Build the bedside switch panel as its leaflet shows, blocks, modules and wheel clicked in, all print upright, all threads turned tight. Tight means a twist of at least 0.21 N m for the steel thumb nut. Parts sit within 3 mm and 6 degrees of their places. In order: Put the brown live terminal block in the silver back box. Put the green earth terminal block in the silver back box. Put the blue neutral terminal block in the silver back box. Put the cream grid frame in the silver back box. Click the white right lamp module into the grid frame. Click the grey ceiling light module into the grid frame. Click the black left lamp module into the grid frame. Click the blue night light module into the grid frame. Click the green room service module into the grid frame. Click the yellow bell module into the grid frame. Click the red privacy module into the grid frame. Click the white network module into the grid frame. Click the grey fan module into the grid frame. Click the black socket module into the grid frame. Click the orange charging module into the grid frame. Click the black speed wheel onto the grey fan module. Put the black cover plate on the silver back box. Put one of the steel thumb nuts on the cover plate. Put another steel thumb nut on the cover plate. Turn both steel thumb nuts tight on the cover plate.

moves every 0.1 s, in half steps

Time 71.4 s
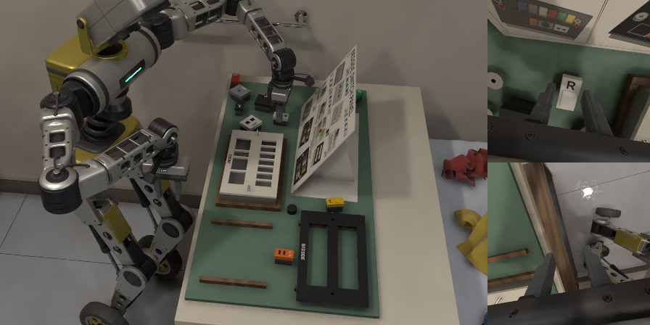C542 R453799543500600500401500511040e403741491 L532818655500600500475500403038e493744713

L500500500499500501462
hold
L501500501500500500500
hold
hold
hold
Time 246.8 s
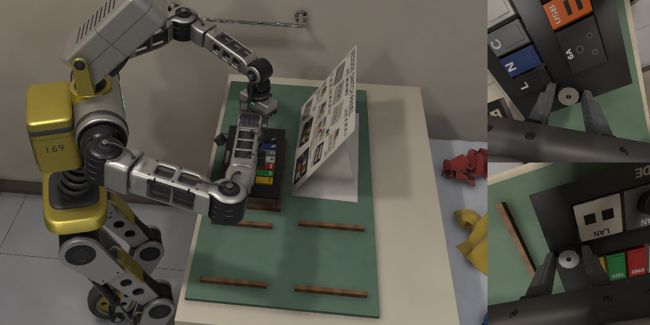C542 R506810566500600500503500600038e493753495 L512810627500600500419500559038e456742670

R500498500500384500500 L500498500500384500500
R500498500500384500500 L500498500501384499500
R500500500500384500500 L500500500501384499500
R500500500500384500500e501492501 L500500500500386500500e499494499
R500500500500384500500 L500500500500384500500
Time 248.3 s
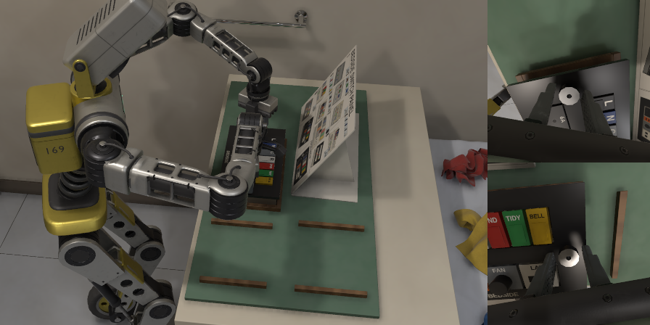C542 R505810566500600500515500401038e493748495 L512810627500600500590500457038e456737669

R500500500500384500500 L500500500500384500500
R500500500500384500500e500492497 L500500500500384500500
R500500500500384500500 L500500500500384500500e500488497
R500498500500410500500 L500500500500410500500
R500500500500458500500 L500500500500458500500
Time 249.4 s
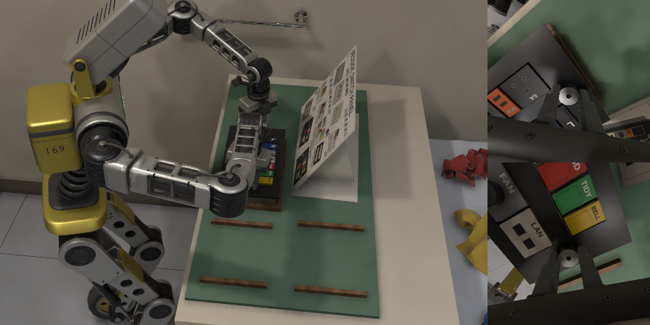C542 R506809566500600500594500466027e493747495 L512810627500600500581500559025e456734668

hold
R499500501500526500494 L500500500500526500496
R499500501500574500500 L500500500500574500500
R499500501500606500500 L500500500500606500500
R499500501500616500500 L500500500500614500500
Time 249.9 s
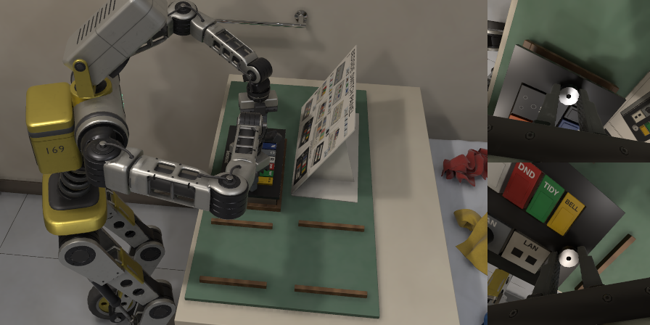C542 R506809566500600499560500420026e493748495 L512810627500600500600500504025e456736668

R499500501501616499500e500498500 L500500500500616500500
R500500500501616499500 L500500500500616500500
R500500500500616500500 L500500500500616500500e500500500
R500500500500616500500 L500500500500616500500
R500500500500616500500 L499500501500616500500
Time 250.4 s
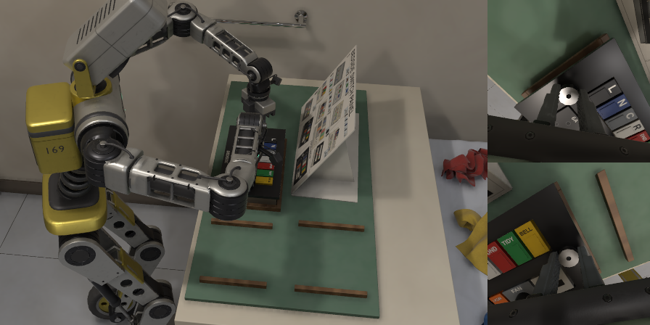C542 R506809566500600500455500411026e493749495 L512810627500600500548500412025e456737669

R500500500500616500500 L499500501500616500500
R500500500500616500500e500502500 L499500501500616500500
R500500500500616500500 L499500501500616500500
R500500500500616500500 L499500501500616500500
R500500500500618500500e500502500 L499500501500616500500
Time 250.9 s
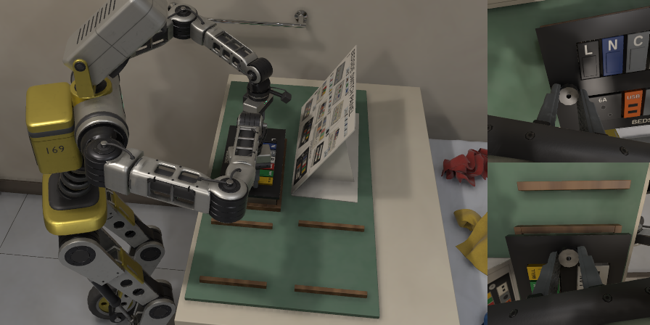C542 R506810566500600500400500501026e493750495 L512810627500600500443500418025e456740669

R499500499500618500500 L499500501500616500500
R499500499500616500500 L499500501500616500500
R499500499500616500500e500502500 L499500501500616500500e499496501
R497500500500616500500 L499500501500616500500
R497500500500616500500 L499500501500616500500
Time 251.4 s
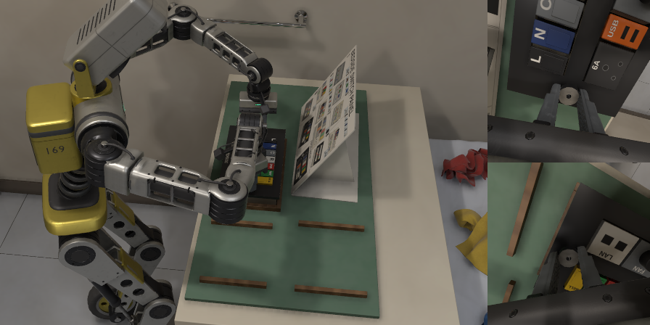C542 R506810566500600500456500590026e493751495 L512810627500600500401500514025e456740669

R497500500500616500500 L499500501500616500500
R497500500500616500500e500504503 L499500501500616500500
R497500500500616500500 L499500501500616500500
R499500501500616500500 L500500500500616500500
R499500501500616500500e500506503 L500500500500616500500
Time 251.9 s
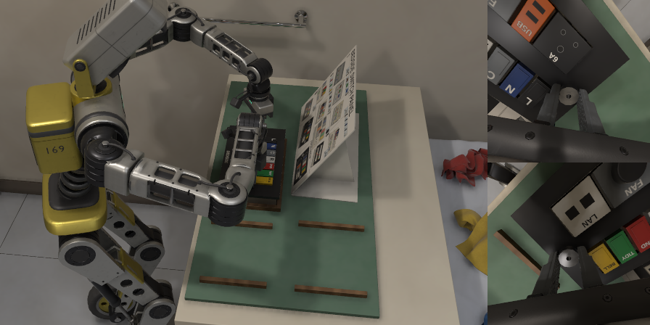C542 R506810566500600500561500579026e493753495 L512810627500600500468500595025e455742670

R499500501500614500500 L500500500500616500500
R499500501500614500500 L500500500500616500500
R499500501500590500500e500502500 L500500500500590500500
R499500501500544500500 L500500500500542500500
L500500500500510500500
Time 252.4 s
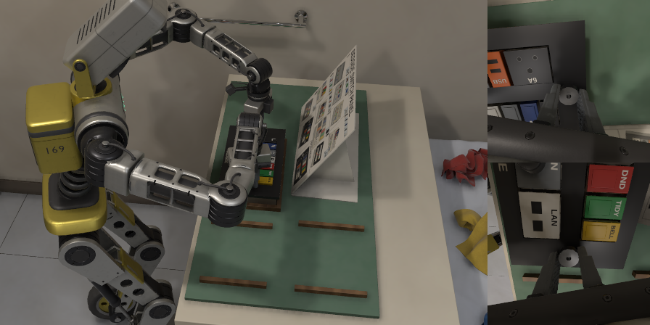C542 R506810566500600500598500518026e493754495 L512810627500600500540500592025e455743670

hold
hold
R499500501500498500511 L500500500500500500513
hold
hold
hold
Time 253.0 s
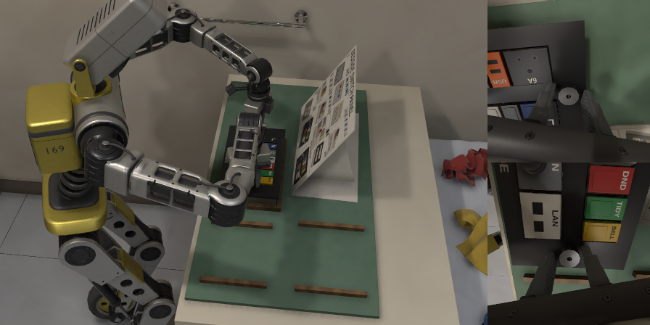C542 R505810566500600500598500518037e493754495 L512810627500600500541500591038e455743670

R501500499500474500500 L500500500500474500500
R501500499500428500500 L500500500500428500500e501494499
R500500500500396500500 L500500500500396500500
R500500500500386500500 L500500500500386500500
R500502500499384501500 L500502500500384500500
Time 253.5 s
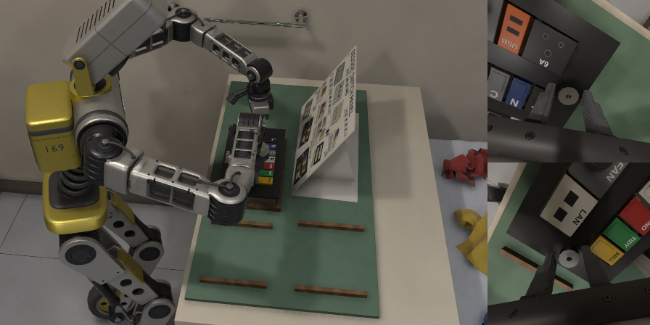C542 R505810566500600500565500576037e493753495 L512810627500600500473499596038e456742670

R500500500499384501500 L500500500499384499500e500494500
R500498500500384500500e501492499 L500500500499384499500
R500498500501384501500 L500498500500384500500
R500498500500384500500 L500498500500384500500
R500502500500384500500 L500500500500384500500
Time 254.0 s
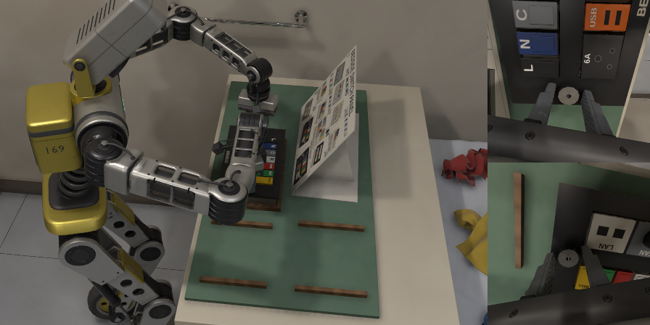C542 R505810566500600500460500592037e493752495 L512810627500600500402500519038e455741670

R500500500500384500500e501490501 L500500500500384500500
R500500500500384500500 L500500500500384500500e500488497
R500500500500384500500 L500500500500384500500
R500500500499384501500e501492504 L500498500500384500500
R500498500500384500500 L500498500500384500500
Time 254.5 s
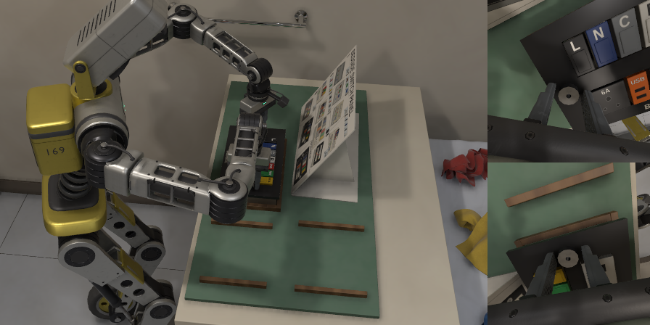C542 R505810566500600500401500516037e493750495 L512810627500600500431500428038e456739669

R500500500500384500500 L500500500500384500500
R501502499500384500500 L500502500500384500500
R500500500500384500500e500492497 L500500500500384500500
R500498500500384500500 L500500500500384500500
R500498500500384500500 L500498500500384500500
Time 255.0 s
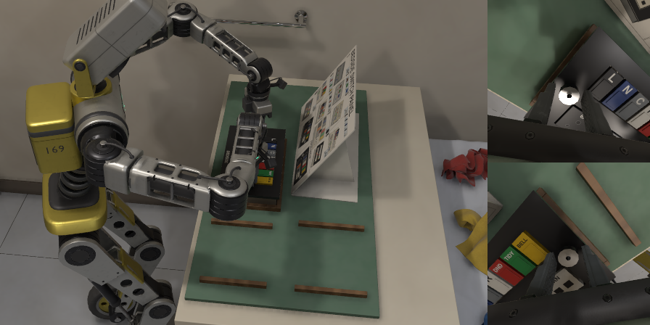C542 R506809566500600500451500413037e493749495 L512810627500600500544500410038e456737669

R500500500500384500500 L500500500500384500500
R500500500500384500500e500492497 L500500500500384500500
R500500500500384500500 L500500500500384500500
R500500500500384500500 L500500500500384500500
R500500500500384500500 L500500500500386500500
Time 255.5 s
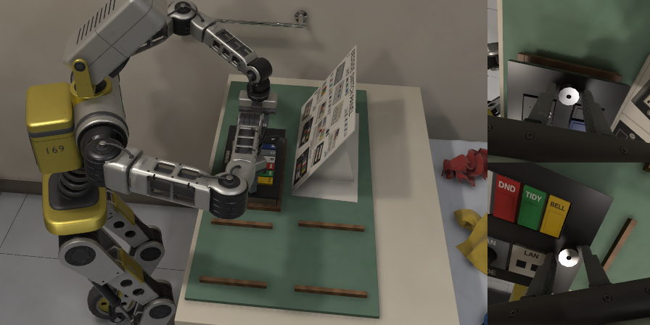C542 R506809566500600500546500411037e493748495 L512810627500600500599500489038e456736668

R500500500500384500500e500496500 L500498500500386500500
R500500500500412500500 L500500500500410500500
R500500500500458500500 L500500500500456500500
L500500500
hold
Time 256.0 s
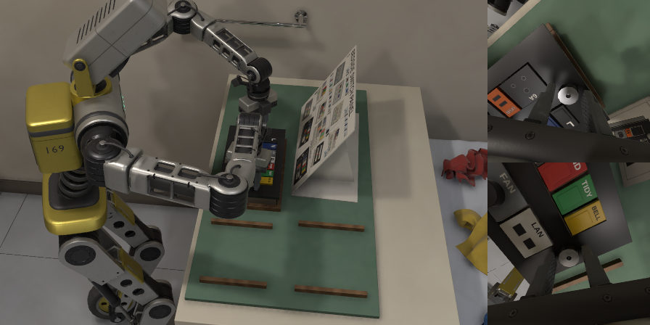C542 R506809566500600500594500466037e493748495 L512809627500600500581500559038e456735668

hold
R500500500500500500484 L500500500500500500484
hold
hold
hold
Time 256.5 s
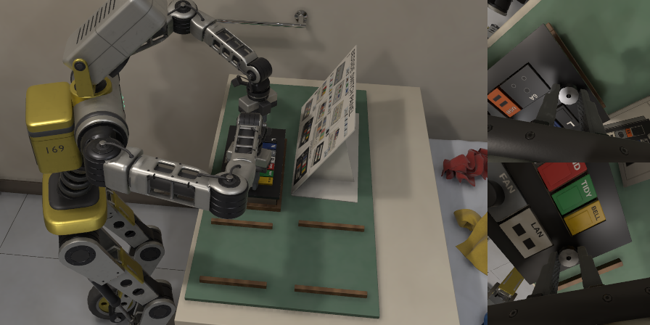C542 R506809566500600500594500466027e493748495 L512809627500600500581500559027e456735668

R499500501500528500494 L500500500500528500500
R499500501500574500500 L500500500500574500494
R499500501500604500500e500498497 L500500500500604500500
R499500501500614500500 L500500500500614500500
R499500501500616500500 L500500500500616500500e499502501
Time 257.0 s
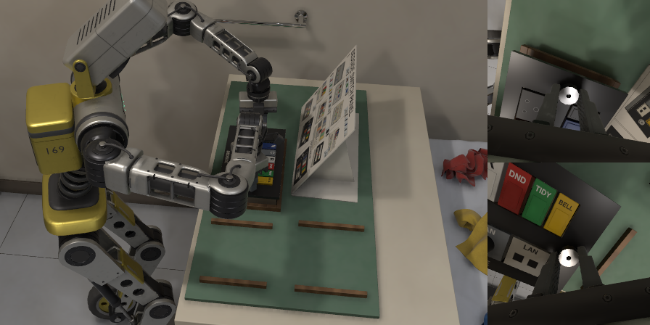C542 R506809566500600499550500414026e493748495 L512810627500600500600500493027e456737669

R500500500500616500500 L500500500500616500500
R500500500500616500500 L500500500500616500500
R500500500500616500500e500498500 L500500500500616500500
R500500500500616500500 L500500500500616500500
R500500500500616500500 L499500501500618500500
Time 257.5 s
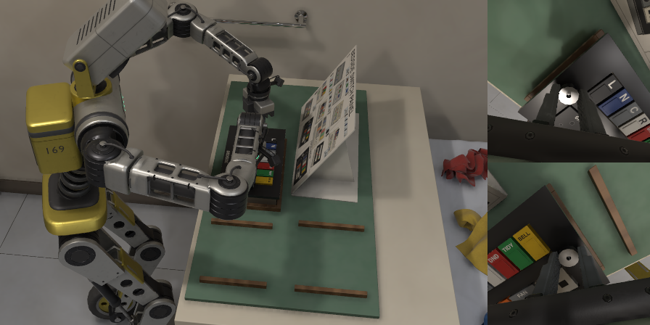C542 R506810566499600500445500416026e493749495 L512810627500600500538500408026e456738669

R500500500499618499500 L499500501500618500500
R500500500499618499500 L499500501500616500500
R500500500500616500500e500498500 L499500501500614500500
R500500500501616499500 L499502501500616500500
R499500499501616499500 L499502501500616500500e500500500
